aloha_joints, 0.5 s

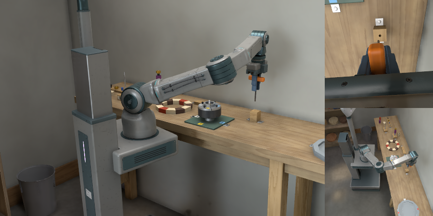R joints 64 70 97 85 112 -99 -79, 574 -194 161, -2 2 -100, 98 22 -1, 17. Torso joints 434. Base. Camera -892 -1448 720, 57 76 -32, 79 -61 -4
[1.121, 1.213, 1.693, 1.481, 1.949, -1.724, -1.381, 0.16, 0.434, 0.000, 0.000, 0.000]

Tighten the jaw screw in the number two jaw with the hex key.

[1.295, 1.171, 1.881, 1.893, 2.070, -1.717, -1.810, 0.00, 0.434, 0.000, 0.000, 0.000]
